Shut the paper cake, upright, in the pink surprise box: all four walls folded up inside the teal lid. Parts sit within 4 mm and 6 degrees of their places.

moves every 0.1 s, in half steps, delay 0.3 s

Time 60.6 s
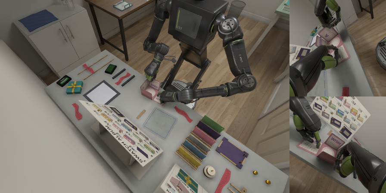C557 R507695411489598486440482422000t518534606i520547606m506545563r490541557l479541551e505690500 L531709379493600504585508447000t533422595i528390621m505460564r490463558l478462554e625651370

R498508501 L504506501
R497508497 L504498501
R497506497 L504482501i500509503
R497508499 L503462501i500508502
L500442500i501501500
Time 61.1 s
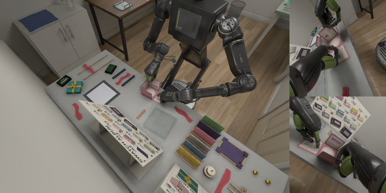C557 R507695411489598486440482422000t518534606i520547605m506545563r490543556l478542551e505690500 L531709380493600504585508447000t533422595i528392622m505460564r490463558l478462554e626651370

L501430502i501494498e502466487
L499432503i501491497
L499442503
L501458502
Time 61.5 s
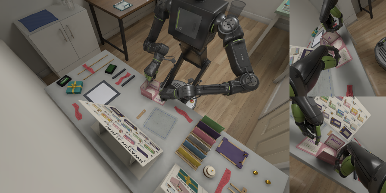C557 R507695410489598486440482422000t518534606i520547606m506545563r490543556l478542551e504690499 L531700379495600503585506447000t533422595i528399624m505460564r490463558l478462554e626648369

L501478502i500498499
hold
hold
Rt499506496i502489492
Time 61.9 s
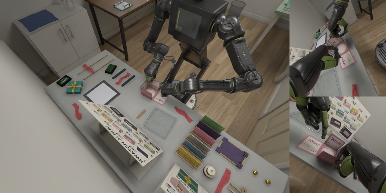C557 R507695410489598486440482422000t518534606i520547606m506545563r490543556l478542551e504690499 L532690379495600502585506447000t533422595i529391622m505460564r490463558l478462554e627643367

hold
hold
L497500503
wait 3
Lt499501501i499500500
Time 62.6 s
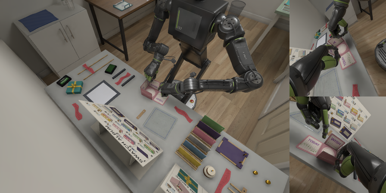C557 R507695410489598486440482422000t518534606i520547605m506545563r490543556l478542551e504690499 L531690379495600503585506447000t533422595i529390621m505460564r490463558l478462554e626643367

Lt499514514i496501501m500499502r500500501
Lt494541529i491502502m500499505l500500501
Lt490567529i490504503m501498507r500498505l500499503
Lt486572514i492504502m501499506r500499504l501500503
Rt498505497i502489492 Lt488549501i495503501m501498505r500498506
Lt492526496m500498504l501500501
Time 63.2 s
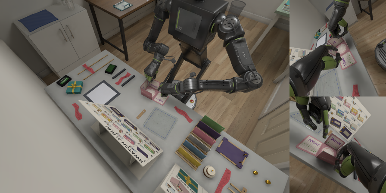C557 R507695410489598486440482422000t518534606i520547605m506545563r490543556l478542551e504690499 L531690379495600503585506447000t532437610i524390622m505459566r490463559l478462555e626643367

Lt496511497
Lr500499501l500499501
L499498504500498500500t499487501i499510502l500499502
L500498506500496500500t500484500i500512502
